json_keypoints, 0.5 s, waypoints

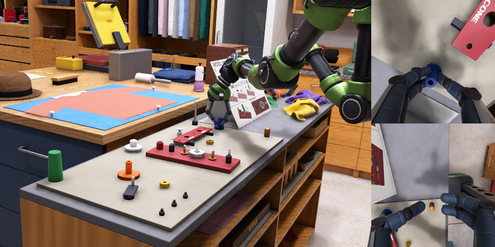R 364 -323 153, -6 0 -100, -100 -4 6, 25, tips 0 -22 129, 12 21 131, -12 21 131. L 561 -203 45, -6 -3 -100, 89 44 -7, 6, tips 0 13 145, 12 -12 147, -12 -9 147. Base. Camera -113 1282 480, 47 -84 -27, -87 -50 5
{"right": {"points": [370.2, -323.3, 273.1, 386.1, -322.5, 152.1, 341.1, -324.1, 154.5], "thumb": [0.0, -21.6, 129.4], "index": [11.5, 20.6, 130.8], "middle": [-11.5, 20.7, 130.9]}, "left": {"points": [568.0, -199.0, 164.6, 572.8, -196.9, 44.0, 549.4, -208.5, 45.7], "thumb": [0.0, 12.7, 145.5], "index": [11.5, -11.9, 147.3], "middle": [-11.5, -9.2, 146.7]}, "base": [0.0, 0.0, 0.000]}

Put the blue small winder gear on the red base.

{"right": {"points": [370.2, -323.2, 273.1, 386.1, -322.6, 152.0, 341.0, -324.2, 154.5], "thumb": [0.0, -21.1, 129.5], "index": [11.5, 20.7, 130.8], "middle": [-11.5, 20.1, 130.8]}, "left": {"points": [558.0, -131.6, 226.4, 560.3, -130.9, 106.0, 542.5, -140.1, 107.3], "thumb": [0.0, -0.5, 140.2], "index": [11.5, 0.2, 142.1], "middle": [-11.5, 0.8, 142.4]}}
